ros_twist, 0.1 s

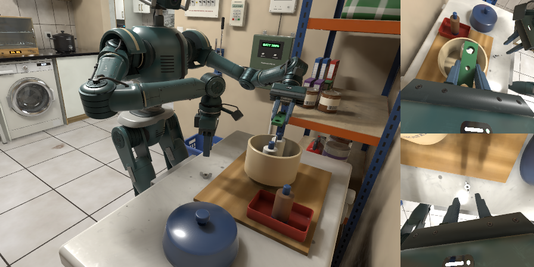R 432 -211 959, 0 0 -100, 41 -91 0, 36. L 591 -29 1055, 9 -71 -70, -99 -13 1, 31. Base. Camera 788 -804 1325, -50 76 -41, 82 57 6

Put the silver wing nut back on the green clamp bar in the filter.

right_twist: {linear: {x: -0.001, y: -0.003, z: -0.121}, angular: {x: 0.00, y: 0.00, z: 0.00}}
right_gripper: {position: 0.036}
left_twist: {linear: {x: 0.026, y: -0.109, z: -0.060}, angular: {x: 0.00, y: -0.02, z: -0.25}}
left_gripper: {position: 0.000}
cmd_vel: {linear: {x: 0.000, y: 0.000}, angular: {z: 0.00}}
